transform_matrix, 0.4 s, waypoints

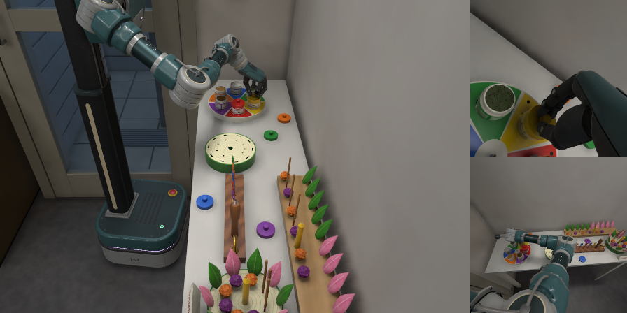R 512 64 82, 0 0 -100, 99 13 0, 6, tips 15 34 124, 23 53 125, 6 58 124, -10 43 56, -22 42 50. Base. Camera 560 -1229 841, -7 76 -64, 99 10 2
matrix: -0.129 0.992 0.004 0.512 0.992 0.129 0.001 0.064 0.000 0.004 -1.000 0.082; gripper: 0.006; thumb: 0.015 0.034 0.124; index: 0.023 0.053 0.125; middle: 0.006 0.058 0.124; ring: -0.010 0.043 0.056; little: -0.022 0.042 0.050
base: 0.000 0.000 0.000

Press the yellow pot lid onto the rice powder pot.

matrix: -0.126 0.992 0.002 0.514 0.992 0.126 -0.005 0.063 -0.005 0.001 -1.000 0.085; gripper: 0.007; thumb: 0.015 0.033 0.124; index: 0.023 0.054 0.125; middle: 0.006 0.059 0.124; ring: -0.010 0.042 0.056
base: 0.000 -0.001 0.000
